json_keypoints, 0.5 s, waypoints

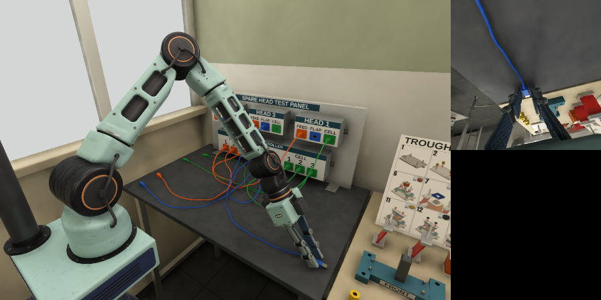R 389 -376 24, 0 -57 -82, 100 1 0, 23. Base. Camera -134 -508 570, 71 57 -41, 62 -79 -3
{"arm": {"points": [388.3, -308.3, 123.3, 367.5, -376.4, 24.3, 410.2, -376.0, 24.3]}, "base": [0.0, 0.0, 0.000]}

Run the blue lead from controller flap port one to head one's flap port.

{"arm": {"points": [387.3, -308.6, 120.3, 377.9, -376.5, 21.3, 397.9, -376.3, 21.3]}}
